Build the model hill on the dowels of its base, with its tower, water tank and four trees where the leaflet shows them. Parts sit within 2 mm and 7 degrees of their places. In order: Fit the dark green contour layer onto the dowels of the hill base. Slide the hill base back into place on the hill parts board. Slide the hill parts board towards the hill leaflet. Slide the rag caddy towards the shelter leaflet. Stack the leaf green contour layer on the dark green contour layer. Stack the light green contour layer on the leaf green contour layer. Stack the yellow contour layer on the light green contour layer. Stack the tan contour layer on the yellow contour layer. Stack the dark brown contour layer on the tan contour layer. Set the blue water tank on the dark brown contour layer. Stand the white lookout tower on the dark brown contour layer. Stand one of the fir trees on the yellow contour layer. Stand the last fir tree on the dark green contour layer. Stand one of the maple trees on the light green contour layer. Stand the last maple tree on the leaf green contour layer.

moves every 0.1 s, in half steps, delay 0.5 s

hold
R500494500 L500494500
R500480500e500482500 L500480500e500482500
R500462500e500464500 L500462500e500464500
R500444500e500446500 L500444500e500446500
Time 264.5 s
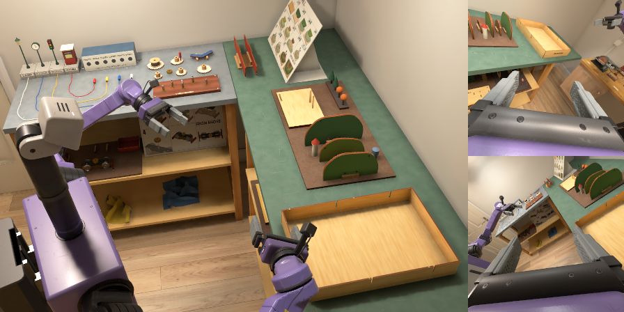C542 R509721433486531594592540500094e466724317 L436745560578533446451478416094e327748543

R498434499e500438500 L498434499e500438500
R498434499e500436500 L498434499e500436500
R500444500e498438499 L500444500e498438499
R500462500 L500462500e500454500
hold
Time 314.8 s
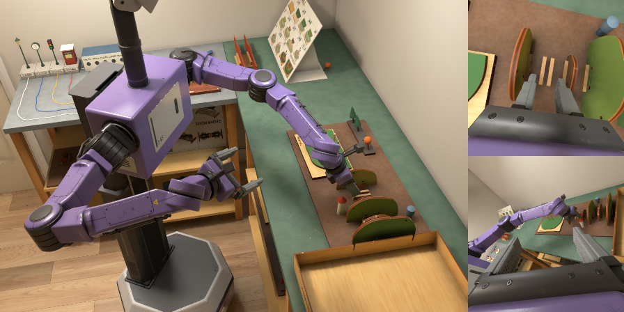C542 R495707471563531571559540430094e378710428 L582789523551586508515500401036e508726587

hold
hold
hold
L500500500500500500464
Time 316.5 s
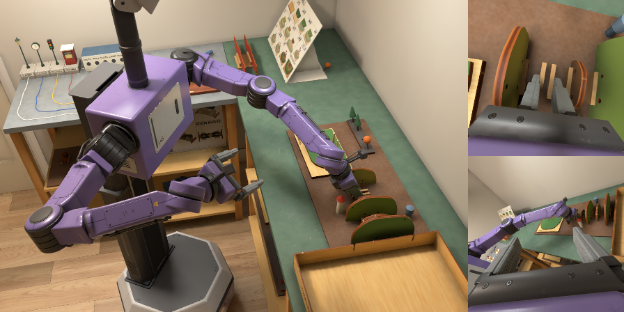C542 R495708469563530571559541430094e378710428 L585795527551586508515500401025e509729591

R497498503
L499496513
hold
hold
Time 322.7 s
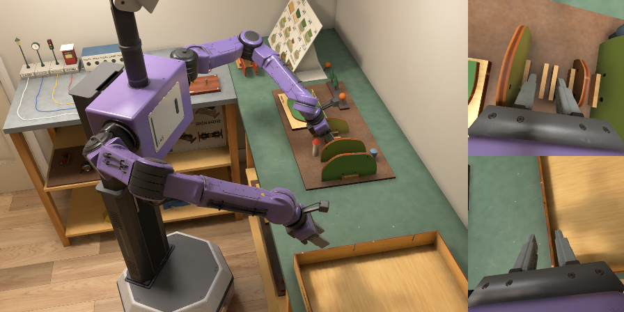C542 R548775462557581511517502401034e443694449 L574796596550586507515500401036e499724656

hold
R513518501
R525538503
R539556506
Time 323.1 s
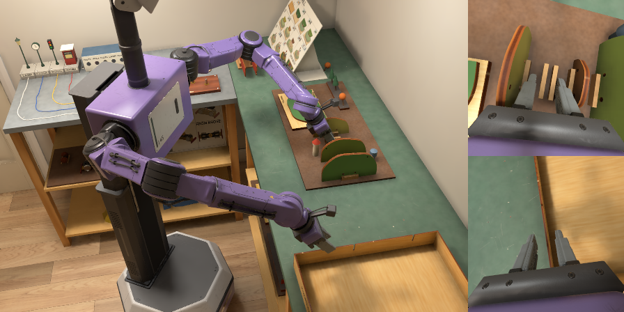C542 R551780462557582509516500401034e445696451 L574796596550586507515500401036e499724656

R545564507
R541558507
R532548506
R521530503
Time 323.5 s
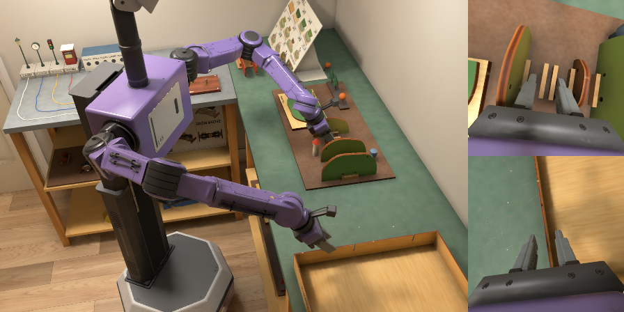C542 R552781462557582509516500401034e446698451 L574796596550586507515500401036e499724656

hold
hold
hold
hold
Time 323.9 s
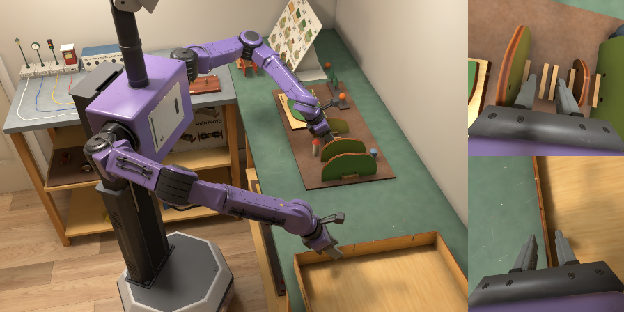C542 R558790463557582509516500401034e452707455 L574796596550586507515500401036e499724656

R500500500500500500466
hold
hold
hold
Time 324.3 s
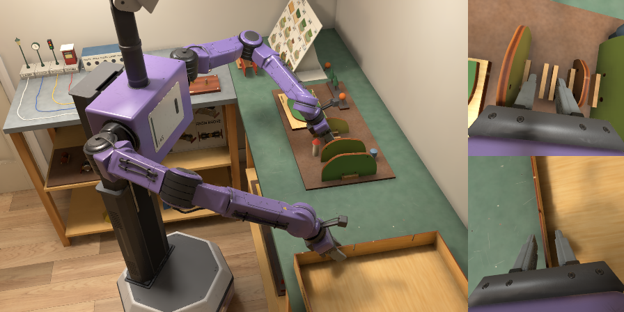C542 R560792463557582509516500401034e453710456 L574796596550586507515500401036e499724656

R498500504
R495500520
R493500541
R489500568
R488500589e517460536
R485498601499496502500e520456544
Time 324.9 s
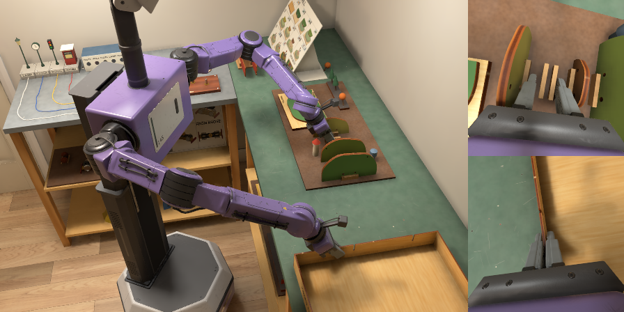C542 R560792463557582509515500401008e453710456 L574796596550586507515500401036e499724656

R486498604e522454554
R484498603500494500500e524456559
R485498601
R485498601
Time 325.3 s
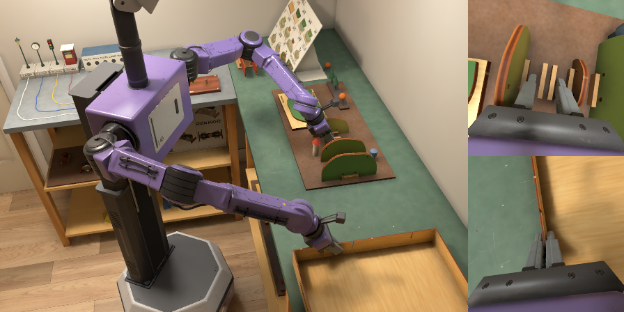C542 R559793470557582508514500401009e454706459 L574796596550586508515500401036e499724656

R485498601500496500500
R485498596500496500500
R486498590
R486498575
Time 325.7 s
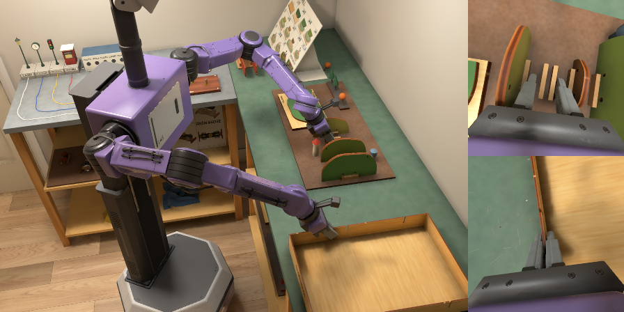C542 R557793485557582509515500401009e458699468 L574796596550586508515500401036e499724656

R490498557
R492498536500496500500
R495498520500496500521
hold
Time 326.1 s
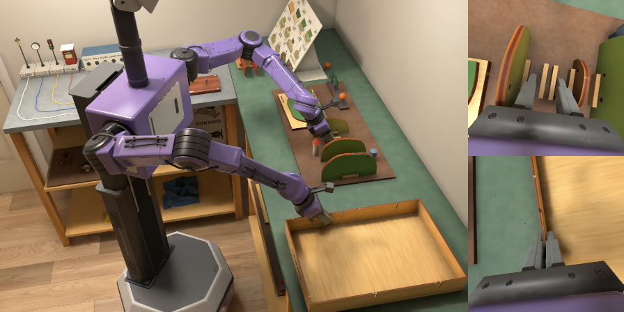C542 R555793499556582509516500401009e461694479 L574796596550586507515500401036e499724656

hold
hold
hold
hold
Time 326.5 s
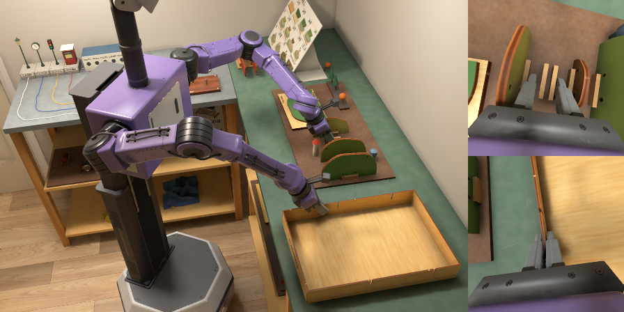C542 R554792507556582509517500401026e462692484 L574796596550586507515500401036e499724656

R486478498 L486474498
R469456495 L469448495
R452428489 L453418492
R438412487501498498500 L441402491
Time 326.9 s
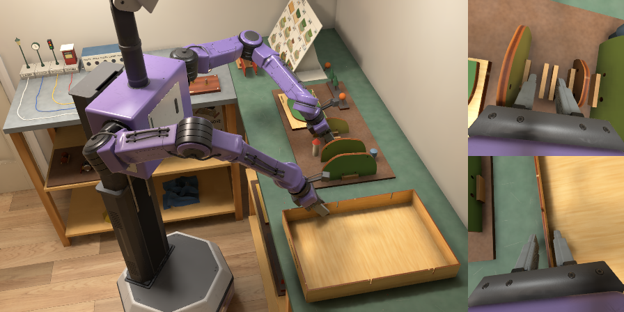C542 R554792507556582510518500402030e462692484 L574796596550586507515500401036e499724656

R432400480503498497500 L434390490
R429396472509494495500 L434388486500500500488
R428392461518490490500 L447390467501500498500
R426390449524486487500 L465396442
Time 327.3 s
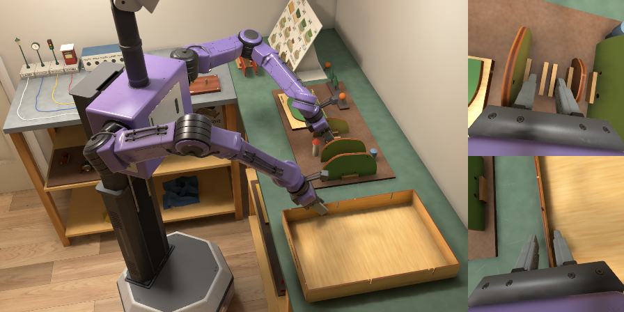C542 R551788506556582510518500402030e459687483 L571791595550586507515500401036e498722659

R428388441530482483500e366502317 L493412409502502495500e547478444
R428388437532480482500e351544301 L518432381503502493500
R428386435532480482500e339582307 L538452366503502493500
R428386435533480480500e336608329 L549466357501500492500
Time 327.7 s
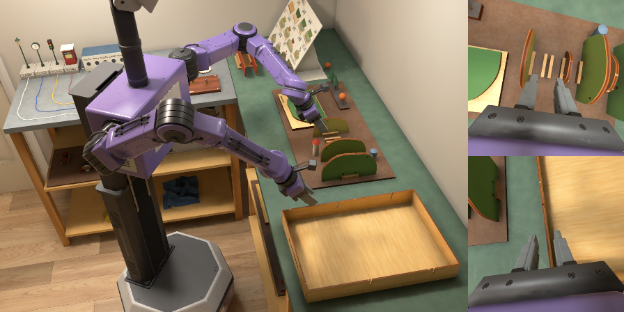C542 R541773503558580514520503402030e449673477 L562774594551586507515499401024e494717663

R427384434533480480500 L553480357501500492500
R425384433533480480500 L556494361500500489500
R423384432533480480500 L558508371500502491500
R424384431533480480500 L558524386500502491500
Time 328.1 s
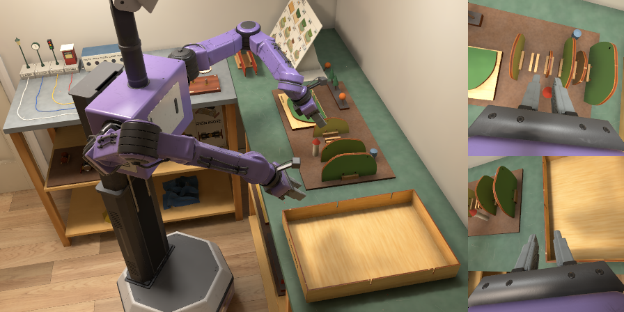C542 R530756494563572531529515405030e428675450 L562763579553584508514500401024e502713653

R424384431533480480500 L555534417
R426382431531480481500 L546540451
R428388435531480481500 L533532480
R432394441528482482500
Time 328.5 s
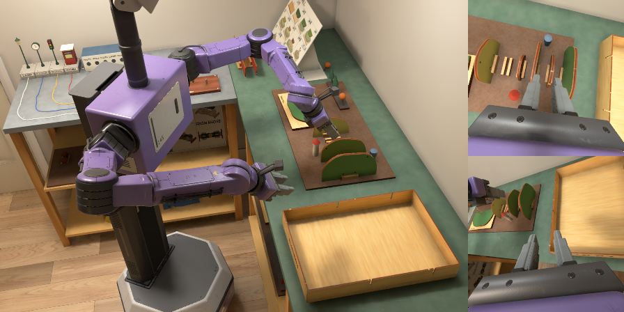C542 R519739485566559547540527412030e405691431 L571760558557582509515500401024e511712632

R443414452524484485500 L508510501
R456434462518488489500
R472458474512492492500
hold
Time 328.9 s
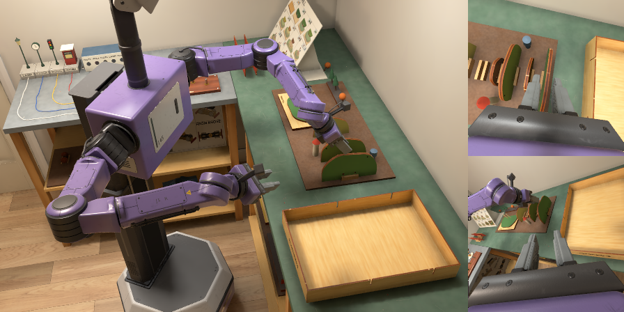C542 R508722475565544562551535421030e390703428 L578765547559581508514500401024e513715620

hold
hold
hold
hold
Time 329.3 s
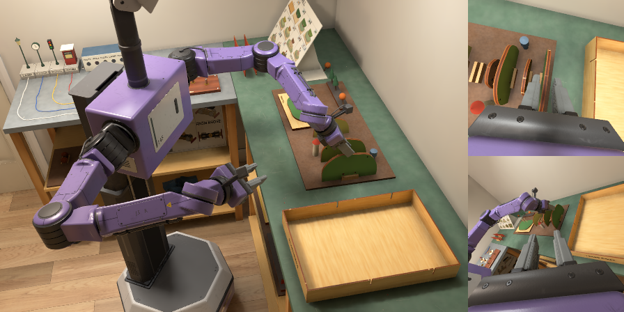C542 R501711468564532570558540429030e383707428 L579767547559580508514500401024e513716620

L510512502
L523526504
L528534506502500501500
L526534505
L518524504
hold
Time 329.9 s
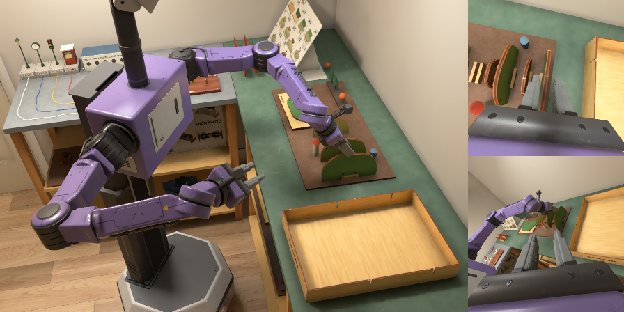C542 R500710468563530571559540430030e383708428 L579767547559580508514500401024e513716620

hold
L500502500500500500476
hold
hold
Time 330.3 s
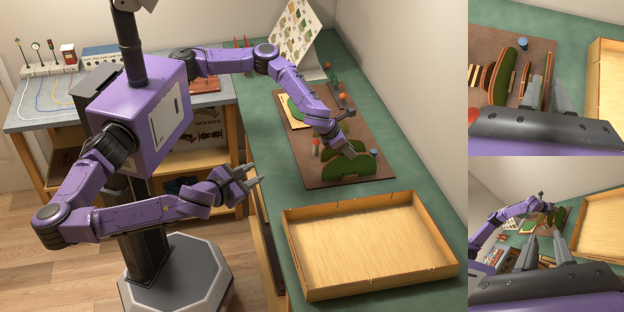C542 R500710468563531571559540430030e383708428 L583771548559581509514500401024e513718618

hold
L500496500
L500474500
L500446500501500498500
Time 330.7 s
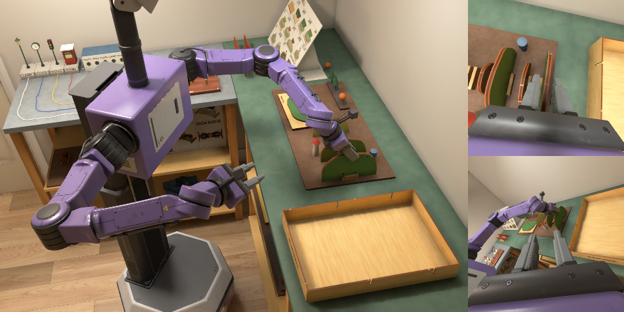C542 R500710468563531571559540430030e383708428 L583772548559580509514500401007e513719618

L502406501504504495500
L501376503510510492500
L502362514517516486500
L503364528525522483500e490434526
L506390549530526478500e488448545
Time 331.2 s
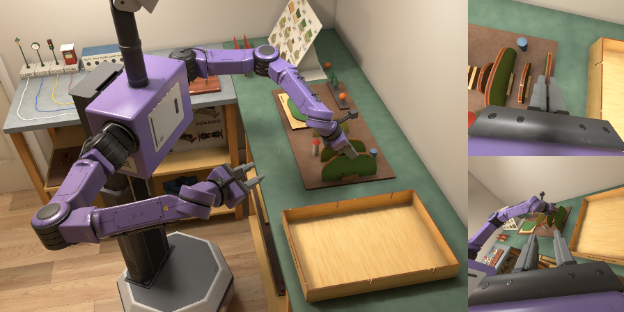C542 R500710468563531571559540430030e383708428 L583771548559581509514501401007e513717618

L507422567533528475500e485464563
L508454585536530474500e481478581
L508478594536530473500e477492590
L508494600536530473500e472502597
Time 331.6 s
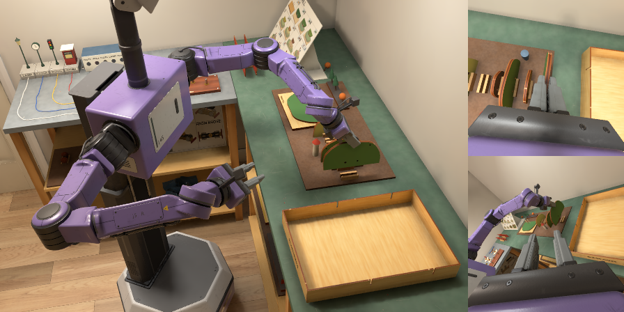C542 R500710467563530571559540430030e383708428 L584754549563577510509505401007e513708620

L507504602536530474500e466510599
L504508603536530474500e460520603
L501512604537532475500e454524602
L494516605538532473500
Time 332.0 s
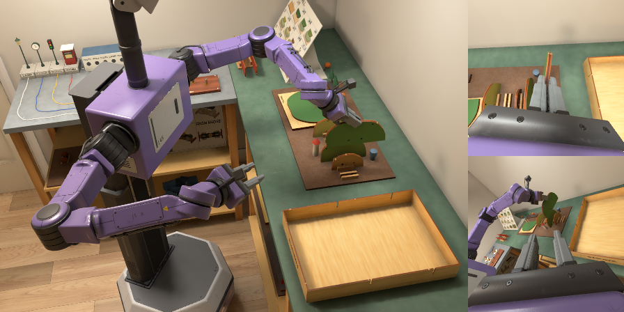C542 R500710467563530571559540430030e383708428 L585742558573567512496522402007e510703631

L488520604536532473500
L477524604536530474500
L468526604536530474500
L459530605536530474500
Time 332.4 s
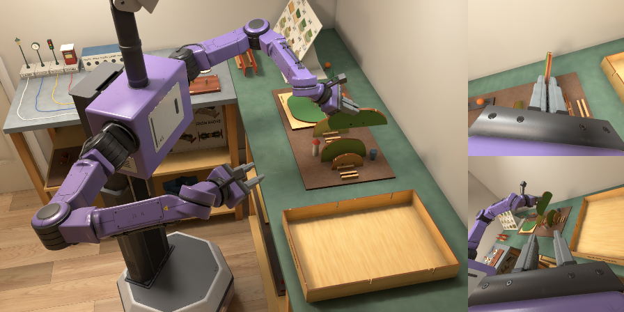C542 R500710467563530571559540430030e383708428 L586742574584554511485541410007e505706646

L452534606536530473500
L443538606536532473500
L436542607536532473500
L427546608536532474500
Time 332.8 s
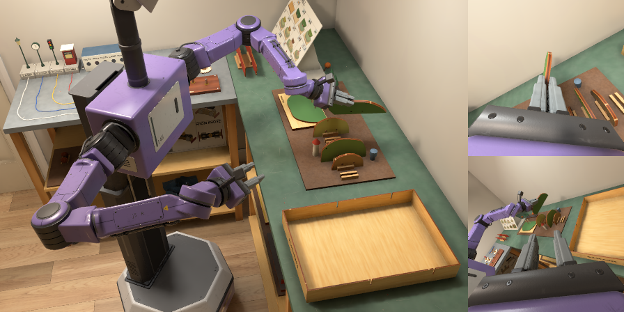C542 R500710468563531571559540430030e383707428 L585745589592540505478559423007e494710662

L421550607536530474500
L415554606536530474500
L411554605536530474500
L415552596535528476500
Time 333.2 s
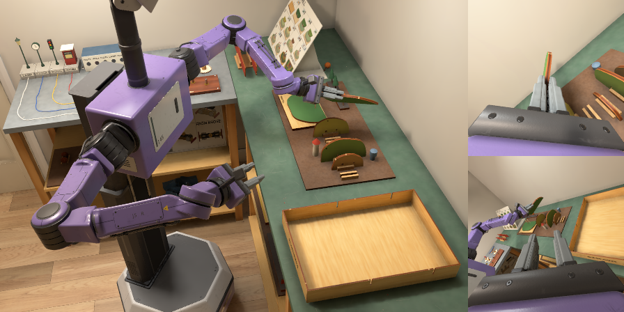C542 R500710468563530571559540430030e383707428 L578750605596526496477576439007e476717677

L422548585531524479500
L431544574528522482500e356582474
R500500500 L442544566524518485500e387564473
L450546558524518487500e433514487
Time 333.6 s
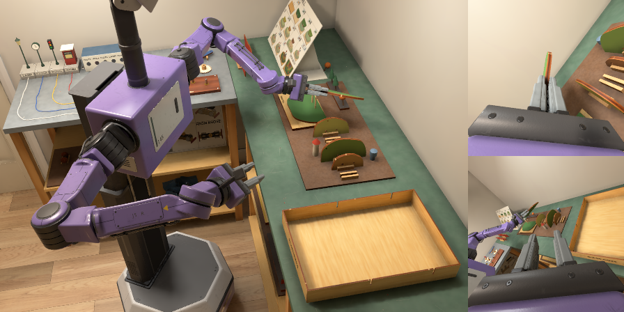C542 R500710468563530571559540430030e383707428 L567757621598515484480588457007e451723685

L454544549523516488500e480458504
L459542543524520487500e511436514
L462542536525524483500
L469542525526524481500
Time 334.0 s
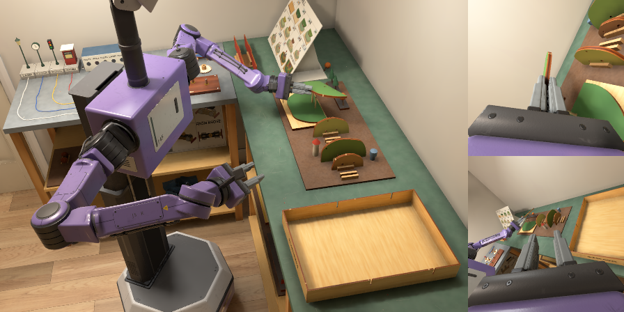C542 R500710468563531571559540430030e383708428 L555763634596506473486596474007e429732683

L476536513523522482500
L487528505517516488500
L493518501
hold
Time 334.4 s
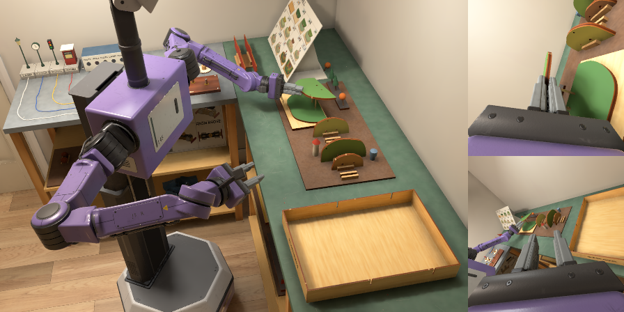C542 R500710468563531571559540430030e383708428 L549769642594504467490598485007e426728683

hold
hold
L500500500501500498500
hold
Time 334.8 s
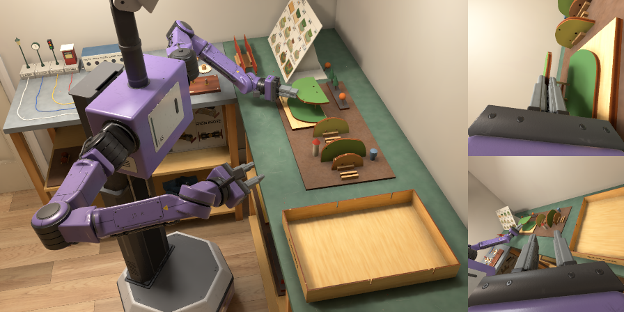C542 R500710468563531571559540430030e383708428 L545776645590500456499600499007e432723685

hold
hold
L497502497501500498500
L496506494
L496510494
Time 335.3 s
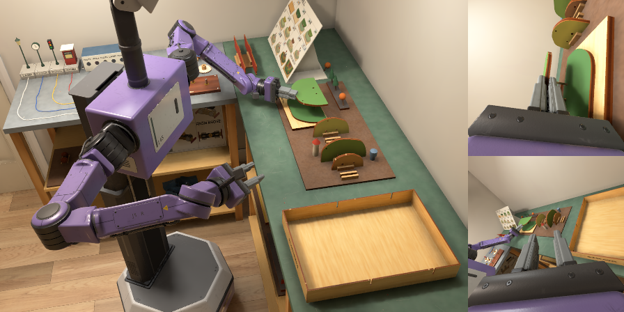C542 R500710468563531571559540430030e383708428 L545776645589500455500600500007e432723685

L500512496501500498500
L501514498
L500514500
L500514500
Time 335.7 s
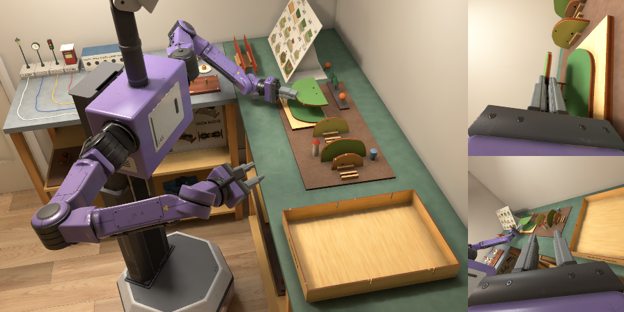C542 R500710468563531571559540430030e383708428 L545777645589500455500600500007e432724685

L500516500
hold
L500508500
hold
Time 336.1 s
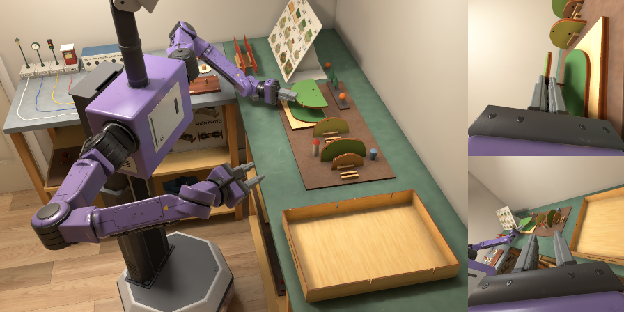C542 R500710468563531571559540430030e383708428 L544778644589499455501600500007e433725685

hold
hold
L500506500
L500512500
